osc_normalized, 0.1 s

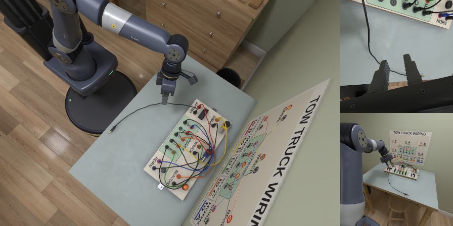R 563 63 167, 12 -37 -92, 48 -79 38, 28. Base. Camera 708 -175 831, -13 29 -95, 80 59 7

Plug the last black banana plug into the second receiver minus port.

[-0.079, -0.125, -0.006, -0.059, 0.088, 0.085, 0.49, 0.000, 0.000, 0.000]
